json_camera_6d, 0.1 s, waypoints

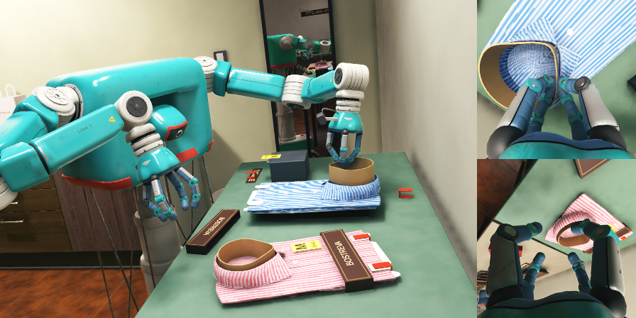R -119 100 866, 43 90 5, 88 -40 -25, 56, tips 0 -35 123, 35 0 123, 0 35 123, -35 0 123. L 267 5 1125, -8 99 13, -97 -10 21, 2, tips 0 7 122, 7 0 123, 0 -8 123, -7 0 123. Base. Camera 1302, -13 -95 -27
{"right": {"position": [-0.119, 0.100, 0.866], "rotation": [0.203, -0.153, 0.967, 0.881, -0.402, -0.248], "gripper": 0.056, "thumb": [0.000, -0.035, 0.123], "index": [0.035, 0.000, 0.123], "middle": [0.000, 0.035, 0.123], "ring": [-0.035, 0.000, 0.123]}, "left": {"position": [0.267, 0.005, 1.125], "rotation": [-0.221, 0.105, -0.970, -0.972, -0.102, 0.210], "gripper": 0.002, "thumb": [0.000, 0.007, 0.122], "index": [0.007, 0.000, 0.123], "middle": [0.000, -0.008, 0.123], "ring": [-0.007, 0.000, 0.123]}, "base": [0.000, 0.000, 0.000]}

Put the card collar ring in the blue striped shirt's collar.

{"right": {"position": [-0.119, 0.101, 0.866], "rotation": [0.203, -0.153, 0.967, 0.881, -0.402, -0.248], "gripper": 0.055, "thumb": [0.000, -0.034, 0.122], "index": [0.035, 0.000, 0.123], "middle": [0.000, 0.035, 0.123], "ring": [-0.035, 0.000, 0.123]}, "left": {"position": [0.268, 0.011, 1.127], "rotation": [-0.223, 0.109, -0.969, -0.972, -0.102, 0.212], "gripper": 0.000, "thumb": [0.000, -0.002, 0.117], "index": [-0.010, 0.001, 0.112], "middle": [0.000, 0.007, 0.114], "ring": [0.009, 0.001, 0.113]}, "base": [-0.001, 0.000, 0.000]}
